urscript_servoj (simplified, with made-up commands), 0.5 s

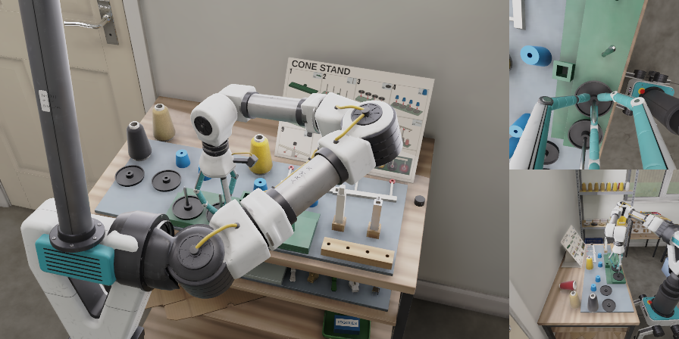R joints 124 43 -112 119 -79 76 91, 443 -105 51, -1 1 -100, -94 34 1, 15, tips 0 -15 199, 12 7 199, -11 7 199. Torso joints 194. Base. Camera -488 -485 1103, 70 22 -68, 26 -96 -4
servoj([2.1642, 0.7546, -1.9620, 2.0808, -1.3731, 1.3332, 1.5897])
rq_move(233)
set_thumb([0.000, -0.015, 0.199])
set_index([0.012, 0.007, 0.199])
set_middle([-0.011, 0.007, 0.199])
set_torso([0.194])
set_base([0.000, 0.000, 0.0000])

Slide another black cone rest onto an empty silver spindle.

servoj([2.1866, 0.7577, -1.9439, 2.0763, -1.3425, 1.3581, 1.5812])
rq_move(223)
set_thumb([0.000, -0.019, 0.199])
set_index([0.014, 0.009, 0.200])
set_middle([-0.015, 0.008, 0.200])
set_base([0.000, 0.000, 0.0002])
